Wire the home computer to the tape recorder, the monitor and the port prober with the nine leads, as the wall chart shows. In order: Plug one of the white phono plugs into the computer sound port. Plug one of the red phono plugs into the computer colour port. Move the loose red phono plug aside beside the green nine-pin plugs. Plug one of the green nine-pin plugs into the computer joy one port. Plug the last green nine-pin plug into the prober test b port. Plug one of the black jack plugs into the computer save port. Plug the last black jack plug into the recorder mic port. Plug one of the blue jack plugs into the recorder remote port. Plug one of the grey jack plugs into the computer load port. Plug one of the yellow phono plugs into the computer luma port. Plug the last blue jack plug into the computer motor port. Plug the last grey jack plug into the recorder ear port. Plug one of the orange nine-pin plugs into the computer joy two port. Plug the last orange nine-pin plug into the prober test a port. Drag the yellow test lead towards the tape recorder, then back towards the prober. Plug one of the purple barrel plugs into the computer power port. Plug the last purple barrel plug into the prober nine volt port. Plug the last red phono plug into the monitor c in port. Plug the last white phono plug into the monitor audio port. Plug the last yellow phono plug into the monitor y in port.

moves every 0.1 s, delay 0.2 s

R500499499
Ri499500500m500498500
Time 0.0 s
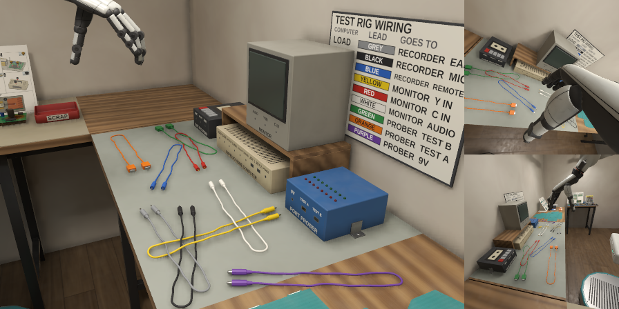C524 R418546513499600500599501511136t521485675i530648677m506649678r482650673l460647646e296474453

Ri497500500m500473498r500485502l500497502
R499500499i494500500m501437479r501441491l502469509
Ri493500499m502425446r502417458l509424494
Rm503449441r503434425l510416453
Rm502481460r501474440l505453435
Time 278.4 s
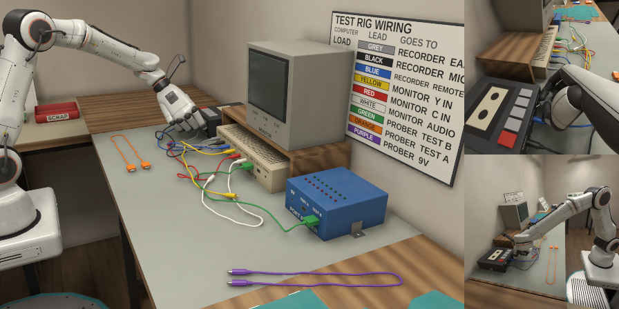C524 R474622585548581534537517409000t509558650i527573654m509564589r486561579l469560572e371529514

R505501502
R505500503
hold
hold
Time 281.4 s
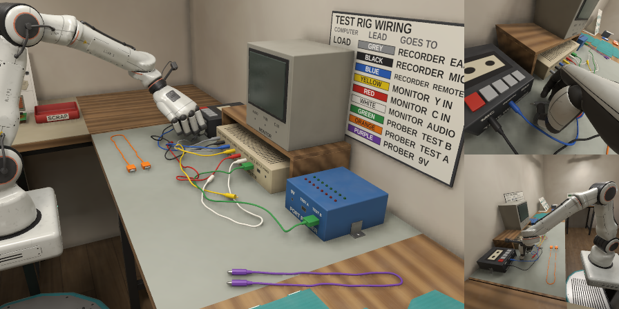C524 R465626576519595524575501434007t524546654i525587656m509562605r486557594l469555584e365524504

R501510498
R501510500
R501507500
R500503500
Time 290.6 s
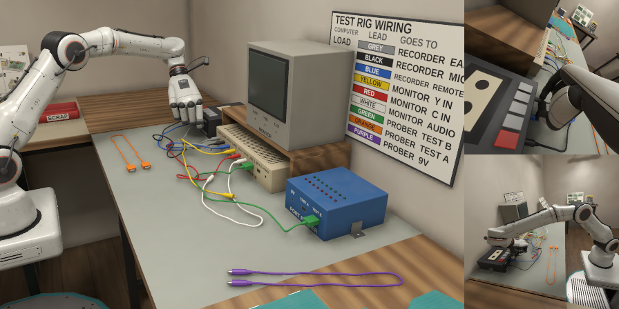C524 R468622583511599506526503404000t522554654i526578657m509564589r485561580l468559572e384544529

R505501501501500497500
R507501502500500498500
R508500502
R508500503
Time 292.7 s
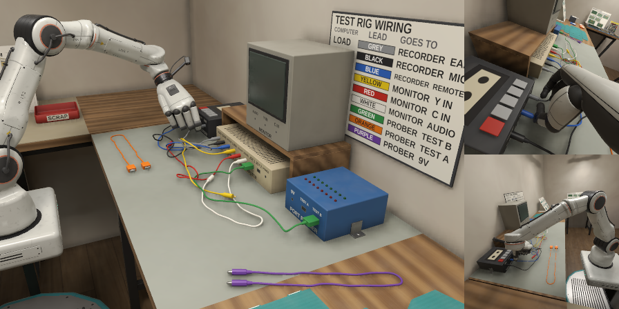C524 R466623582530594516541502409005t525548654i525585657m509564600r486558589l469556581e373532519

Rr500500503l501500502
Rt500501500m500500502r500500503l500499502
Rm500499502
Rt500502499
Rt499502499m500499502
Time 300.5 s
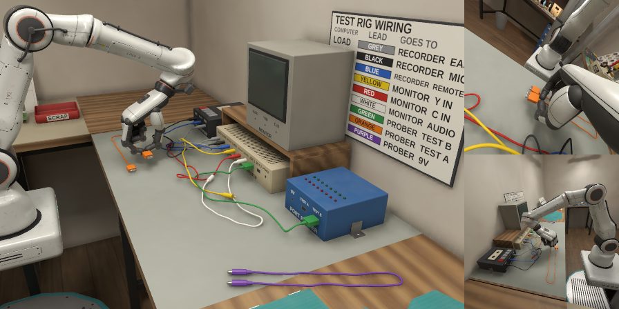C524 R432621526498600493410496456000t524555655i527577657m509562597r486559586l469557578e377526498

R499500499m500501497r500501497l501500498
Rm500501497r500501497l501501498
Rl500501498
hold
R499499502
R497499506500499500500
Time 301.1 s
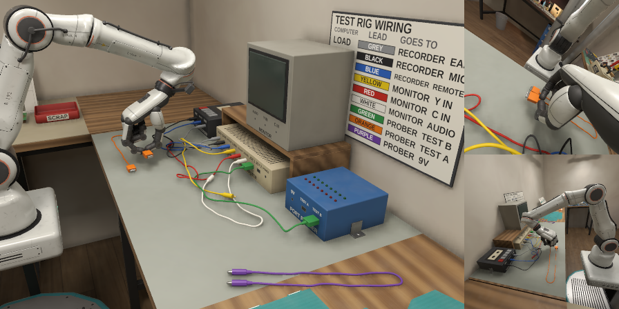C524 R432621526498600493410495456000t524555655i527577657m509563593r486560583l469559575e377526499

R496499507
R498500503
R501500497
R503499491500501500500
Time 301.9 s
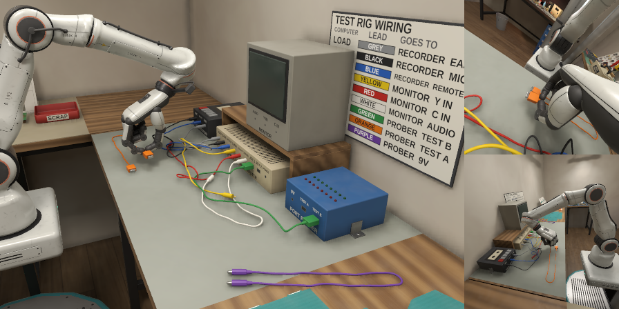C524 R433621523498600492410495457000t524555655i527577657m509563593r486560583l469559575e377526498

R511499470500501500500
R513500467500501500500
R514500465499501500500
R515500463499501500500m500500499r500500499
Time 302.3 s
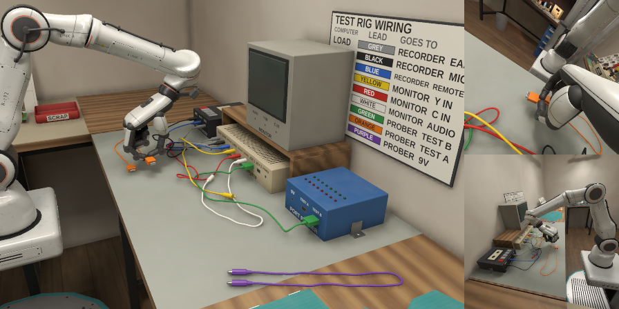C524 R438621511498600493409495458000t524555655i527577657m509563593r486560583l469559575e378525494

R517500461
R518500459r500500501
R519499457m500500501l501499501
R520499457
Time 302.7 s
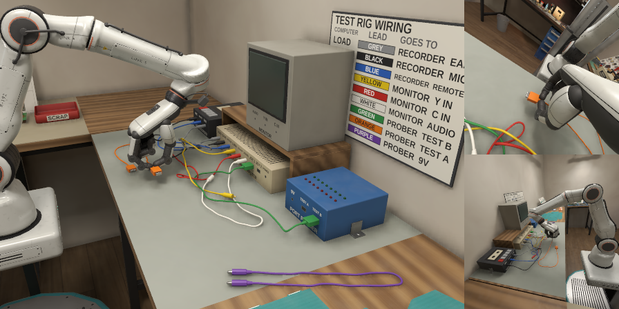C524 R446621494498600494409495459000t524555655i527577657m509563592r486560582l469559575e381526489

R522499455m500499502r500500501l501499501
R523500455499498499500l501500501
R525499455m500500502r500499501l501500502
R526499455499497499500m500500502r500499502
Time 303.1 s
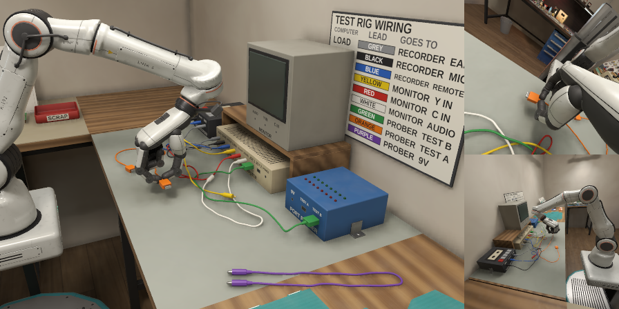C524 R455621475498600494409495458000t524555655i527577657m509562594r486559584l470557576e386528485

R528499455499496500500
R529499454498496499500m500500502
R532498453498494499500l500500501
R536497452499491499500
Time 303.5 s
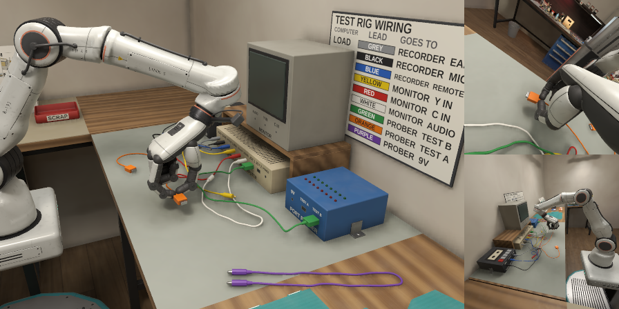C524 R467621455498600494411495454000t524555655i527577657m509562597r486558586l470557578e395533479

R533497463499488499500
R526497479499486498500
R519496496499484498500
R515495506499481498500
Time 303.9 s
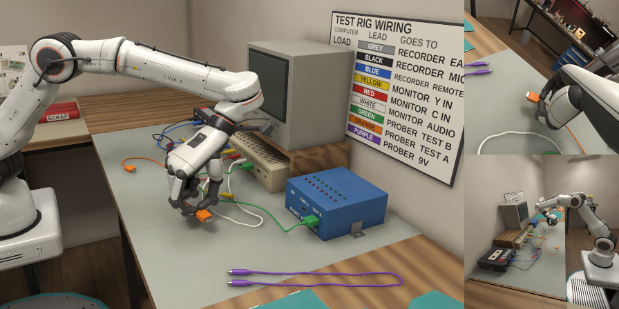C524 R481620439498600494420495440000t524555655i527577657m509562597r486558586l469557578e404540475

R513495511499479499500
R512495513499479499500
R511497514499479499500
R509497514499480498500
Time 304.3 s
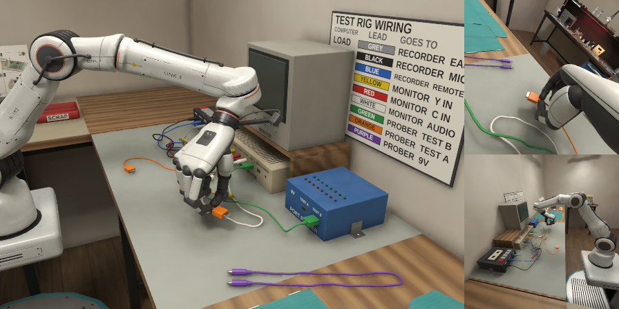C524 R487619442501600493441495420000t524555655i527577657m509562597r486558586l469557578e401537478

R507497516500480499500
R505497517500481499500
R503498521500482499500
R502498523500483499500
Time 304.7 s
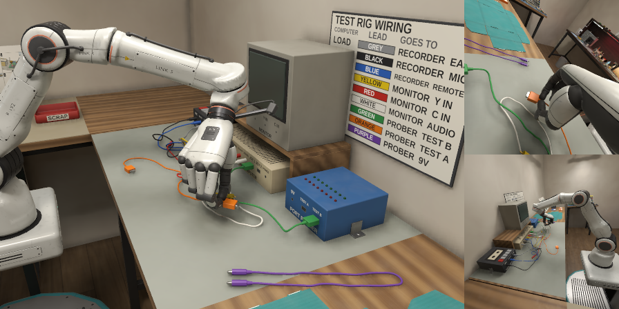C524 R491618447503600493463495407000t524555655i527577657m509562597r486558586l469557578e396534481

R501497524500483499500
R500498523500483499500
R500498522501483500500
R501499522501484500500
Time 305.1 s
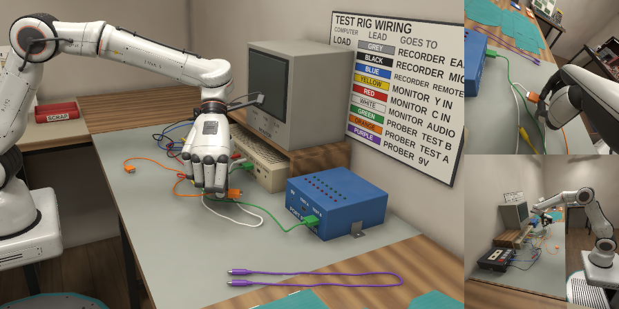C524 R492618458505600494492494400000t524555655i527577657m509562597r486558586l469557578e387528484

R501499522500485499500
R500500522500484499500
R499499522501484500500
R499499522501485500500
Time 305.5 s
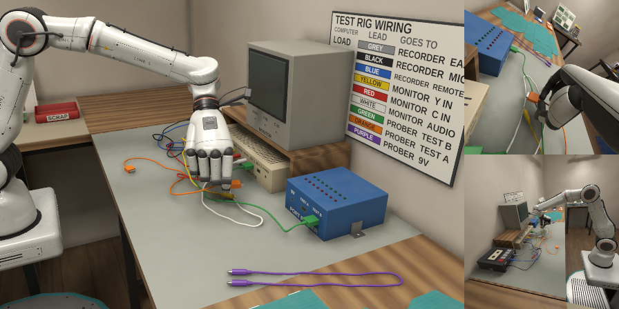C524 R493618467506600495513494401000t524555655i527577657m509562597r486558586l469557578e383526485

R500500523501488497500
R501501524501494493500
R503505522502498489500
R506511518503500487500
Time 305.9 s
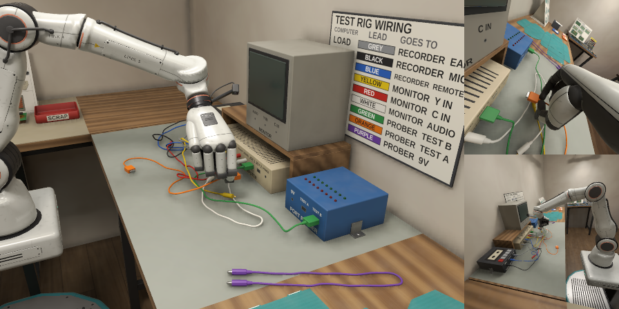C524 R494619477510600497532494406000t524555655i527577657m509562597r486558586l469557578e377524486

R509513515504501488500
R512509511503501491500
R514505508502501495500
R513503506
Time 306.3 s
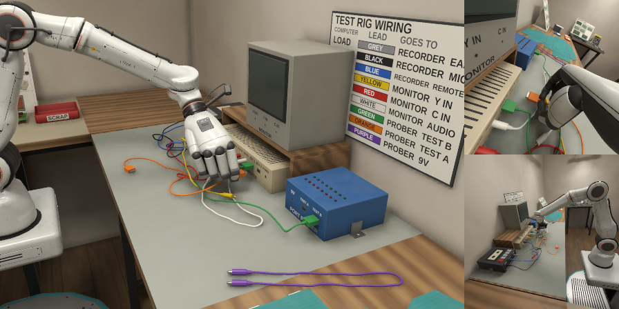C524 R499623485527596501531492405000t524555655i527577657m509562597r486558586l469557578e375523488

R509501504m500500499
R504499502i500496498r500500499l501500499
hold
hold
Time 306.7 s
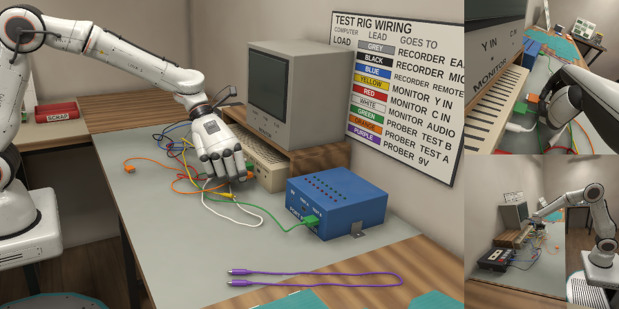C524 R503624487529596502530493405000t523556654i527577657m510562597r486558586l470557578e379525489

hold
R500498500501500500500r500500501l500500501
R500497498504501500500m499500501
R500496497507501500500
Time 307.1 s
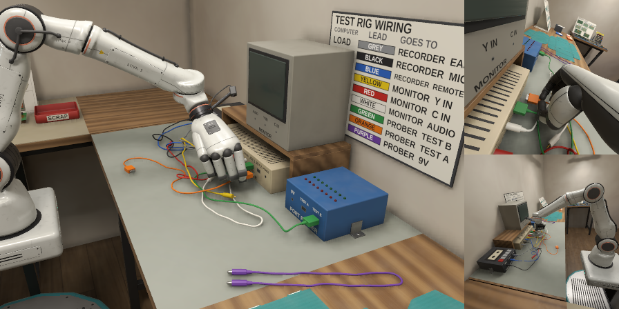C524 R503624487529596502531493405000t523556654i526577657m510562597r486558586l470557578e379525489

R502496498508502501500
R504496500508502501500
R505498501506502500500
R504498502503502499500
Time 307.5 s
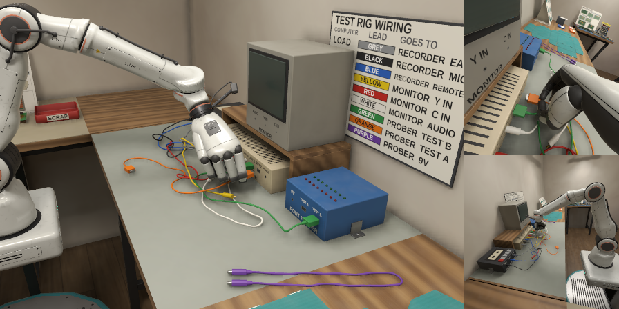C524 R504624487528595512529504404000t522556654i526577657m509562597r486558586l469557578e378524487

R503499502
R503499502t503504498i501495497
Ri501494497m500500499r499501499l501500499
Rt503504498m500500498r499501498l501500498
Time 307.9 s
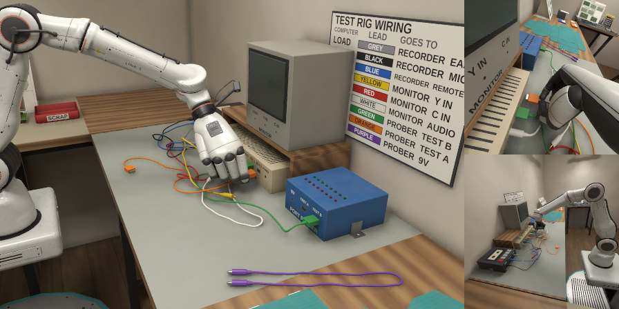C524 R505624487529595514528506404000t522557654i526577657m509562597r486558586l469557578e378524487

hold
Rt503506497i501493496m500500497r500501497l500501498
hold
Rt504507497i502491496m500501497r500501497l500501498
hold
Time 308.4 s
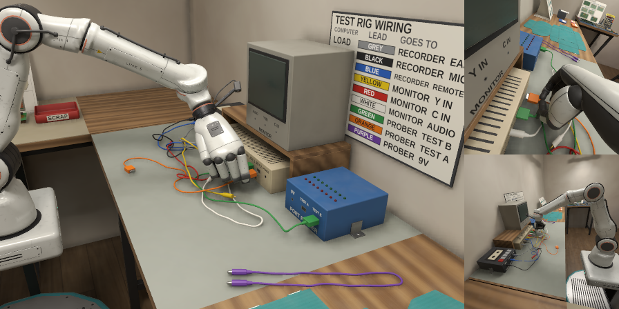C524 R505624487529594515528506404000t522557654i526577657m509562595r486559584l469558576e379525487

R497498499i502490495m500501497r500501498l500501498
R494497497
R493496496
R493495496
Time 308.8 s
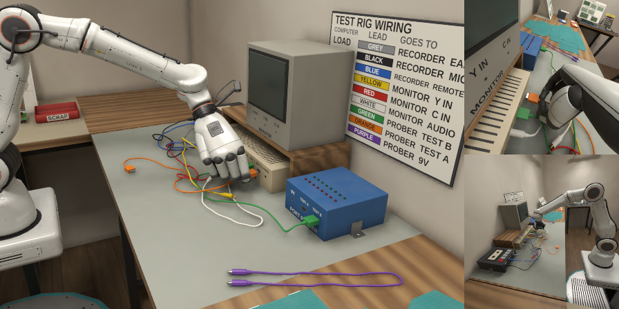C524 R505623487529594515528506404000t522557654i527576657m509564591r486560581l469559574e377524487

R495496497t502506497i501493496m500500499r500501499l501500499
R496496498t502503498i501496498l501500500
Rm500500501r499500500l501499501
Rr499499501
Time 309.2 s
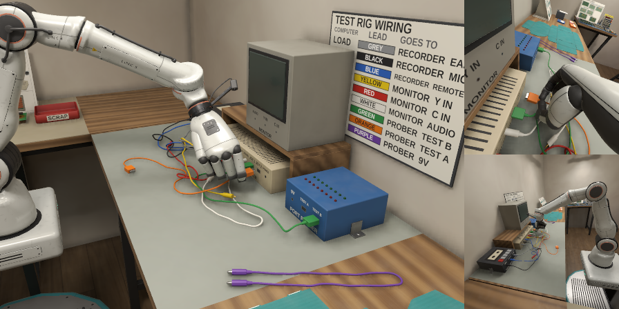C524 R503622486529595514527506404000t523556654i526576657m509564590r486561580l469559573e376523486

Ri500496498m500499502r500499501
hold
hold
hold
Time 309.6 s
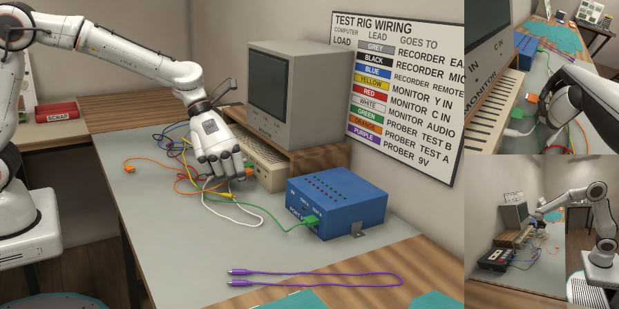C524 R502622486529595514527506404000t523556654i527576657m509563591r486560581l469558574e375523486

hold
R499499500
hold
Rt502505498m500501499r500501499
R499499500
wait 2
R501498501499497500500
R504498502498495501500
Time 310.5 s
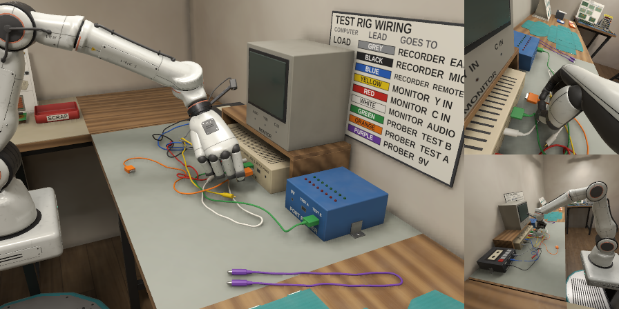C524 R502622486529595514527506404000t523556654i526576657m509564590r486561581l469558574e375523486

R505498503497495501500
R506499503496495500500
R505499502
R503501502499499500500
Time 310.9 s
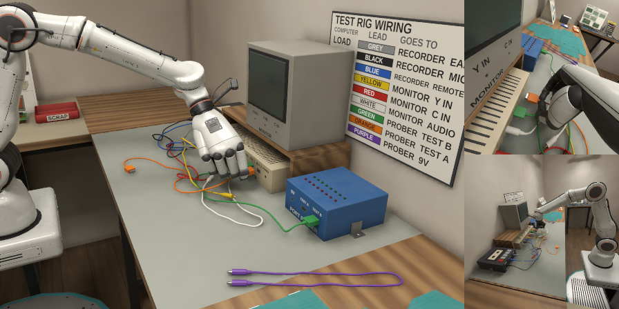C524 R504621487527595512534503406000t523556654i526576657m509564590r486561581l469558574e376524486

R501503502500499500500
R500504501m500500501r499500501
R500503500
R500502500
